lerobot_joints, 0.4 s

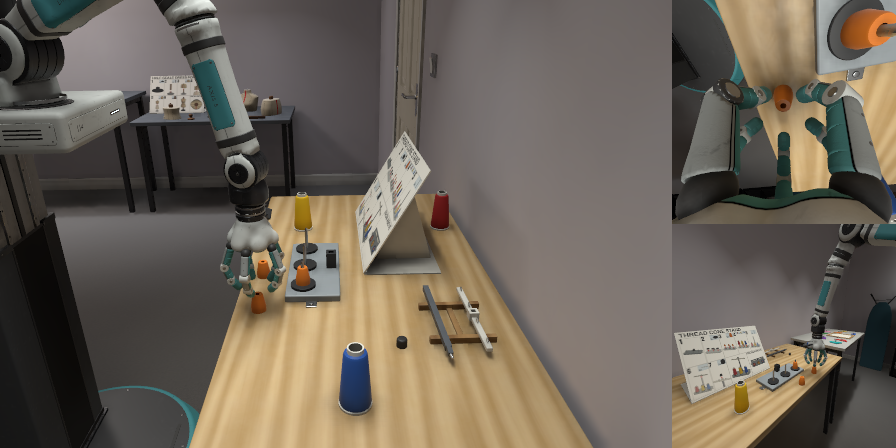R joints 16 56 108 1 16 49, 506 -128 71, 0 0 -100, 41 -91 0, 58, tips 0 -37 147, 35 -11 146, 22 30 146, -22 30 147, -35 -12 147. Torso joints 850. Base. Camera 655 -1058 589, 2 92 -39, 100 -3 -2
{"j1.pos": 16.1, "j2.pos": 56.2, "j3.pos": 108.0, "j4.pos": 0.6, "j5.pos": 15.7, "j6.pos": 49.3, "grip.pos": 37, "thumb_x.pos": 0.0, "thumb_y.pos": -37.1, "thumb_z.pos": 146.6, "index_x.pos": 34.9, "index_y.pos": -11.5, "index_z.pos": 146.5, "middle_x.pos": 22.0, "middle_y.pos": 29.6, "middle_z.pos": 146.3, "ring_x.pos": -21.8, "ring_y.pos": 29.6, "ring_z.pos": 146.7, "little_x.pos": -35.1, "little_y.pos": -11.6, "little_z.pos": 146.9, "t1.pos": 850.5, "forward.pos": 0.0, "left.pos": 0.0, "turn_left.pos": 0.0}

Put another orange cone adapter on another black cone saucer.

{"j1.pos": 16.0, "j2.pos": 58.2, "j3.pos": 106.8, "j4.pos": 0.5, "j5.pos": 14.9, "j6.pos": 49.2, "grip.pos": 32, "thumb_x.pos": 0.0, "thumb_y.pos": -31.6, "thumb_z.pos": 146.6, "index_x.pos": 30.4, "index_y.pos": -10.0, "index_z.pos": 146.5, "middle_x.pos": 19.0, "middle_y.pos": 26.1, "middle_z.pos": 146.2, "ring_x.pos": -18.8, "ring_y.pos": 25.1, "ring_z.pos": 146.7, "little_x.pos": -30.6, "little_y.pos": -10.1, "little_z.pos": 146.9, "t1.pos": 850.4, "forward.pos": 0.0, "left.pos": -0.1, "turn_left.pos": 0.0}
